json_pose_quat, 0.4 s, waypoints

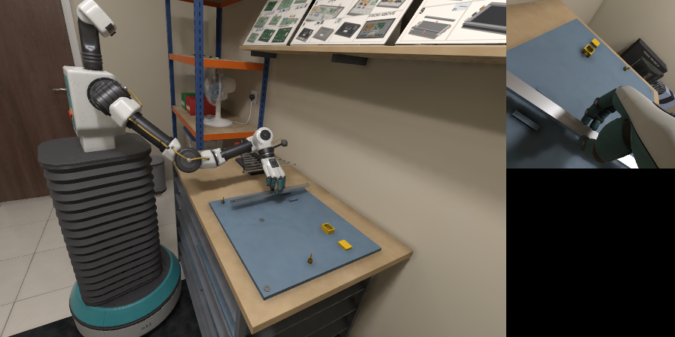R 495 -568 61, 0 0 -100, -15 -99 0, 14, tips 15 31 124, 24 60 125, 5 60 125, -10 42 56, -22 41 51. Base. Camera -132 -1132 542, 60 68 -42, 77 -63 9
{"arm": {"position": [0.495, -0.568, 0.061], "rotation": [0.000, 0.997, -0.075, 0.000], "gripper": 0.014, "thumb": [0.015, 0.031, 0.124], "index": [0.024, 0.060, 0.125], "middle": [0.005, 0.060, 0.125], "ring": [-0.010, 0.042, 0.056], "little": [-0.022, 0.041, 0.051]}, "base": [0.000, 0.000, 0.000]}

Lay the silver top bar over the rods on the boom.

{"arm": {"position": [0.511, -0.537, 0.123], "rotation": [0.002, 0.997, 0.076, -0.001], "gripper": 0.000, "thumb": [0.017, 0.051, 0.117], "index": [0.022, 0.052, 0.122], "middle": [0.006, 0.051, 0.121], "little": [-0.021, 0.041, 0.051]}}
